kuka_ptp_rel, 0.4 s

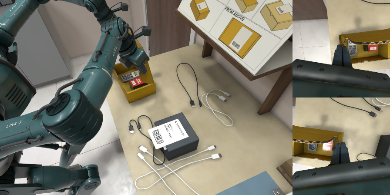R joints 112 28 -101 90 93 -76 42, 554 -93 156, 36 7 -93, 33 -94 6, 2. L joints 117 31 -107 92 96 -72 40, 555 113 157, 37 -7 -93, -34 -94 -6, 2. Torso joints 264. Base. Camera 371 -609 624, 22 62 -75, 91 -42 -8

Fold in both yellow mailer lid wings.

R: PTP_REL {A1 1.84, A2 -1.82, A3 -2.43, A4 3.16, A5 -3.55, A6 0.39, A7 21.22}
R: GRIP(0.3)
L: PTP_REL {A1 2.23, A2 -2.31, A3 -2.75, A4 2.97, A5 -3.26, A6 0.57, A7 21.31}
L: GRIP(0.1)
